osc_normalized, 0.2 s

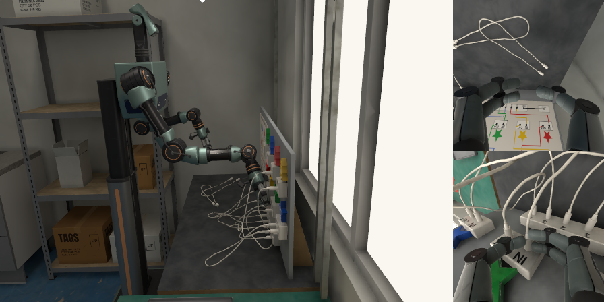R 589 -392 158, 25 -57 -79, -1 81 -59, 4, tips 0 -12 131, 12 8 130, -12 10 132. L 335 261 220, 37 0 -93, 1 100 0, 22, tips 0 20 129, 12 -19 131, -12 -19 130. Base. Camera 453 -1618 740, -1 96 -27, 100 0 -3

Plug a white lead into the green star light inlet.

[0.000, 0.000, 0.000, 0.000, 0.000, 0.000, 0.97, 0.000, -0.131, 0.072, 0.000, 0.112, 0.047, 0.000, 0.122, 0.053, 0.000, 0.000, 0.000, 0.000, 0.000, 0.000, 0.65, 0.000, 0.000, 0.000, 0.000, 0.000, 0.000, 0.000, 0.000, 0.000, -0.001, 0.000, -0.001]
